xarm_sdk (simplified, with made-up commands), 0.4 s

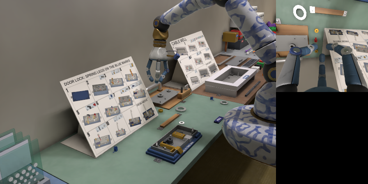R 566 -96 982, 2 19 -98, 58 79 17, 28, tips 0 -22 147, 19 11 147, -19 11 147. Base. Camera 71 1113 1426, 41 -84 -36, -90 -43 -2
arm.set_servo_cartesian([566.2, -96.1, 981.5, 170.4, -5.7, 144.7])
arm.set_gripper_position(167)
arm.move_thumb(0.0, -22.2, 146.7)
arm.move_index(18.8, 10.7, 146.6)
arm.move_middle(-18.8, 11.3, 146.7)
base.move(0.0, 0.0, 0.0)

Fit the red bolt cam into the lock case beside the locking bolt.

arm.set_servo_cartesian([590.7, -119.4, 923.1, 170.3, -5.3, 144.5])
arm.set_gripper_position(165)
arm.move_thumb(0.0, -23.0, 146.7)
arm.move_index(18.9, 10.8, 146.9)
arm.move_middle(-18.6, 11.3, 146.0)
